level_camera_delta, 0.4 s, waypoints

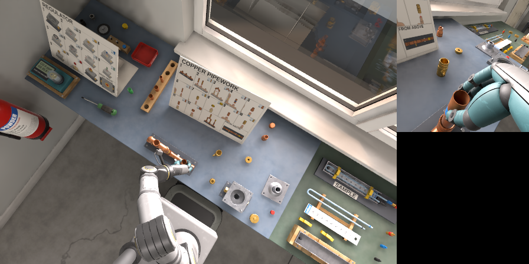R -46 1055 72, 9 91 41, 97 0 -23, 16, tips 13 24 105, 18 53 106, 3 53 105. Base. Camera 1176, 2 98 19, 100 -2 0

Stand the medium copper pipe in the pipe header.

R500512500500500500485t501506499i499496499m500498500 B500500500
